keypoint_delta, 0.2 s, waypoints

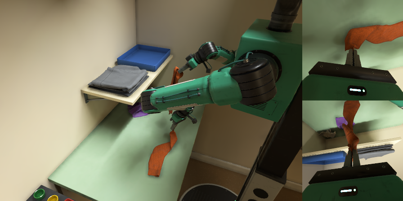R 185 515 1078, -65 71 27, -38 0 -93, 4. L 157 863 954, -32 95 5, -69 -20 -70, 2. Base. Camera 953, 1 56 83, 100 -2 0

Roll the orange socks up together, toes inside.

R500500500502500504498500496 L491490503506501486507502497 B500500500
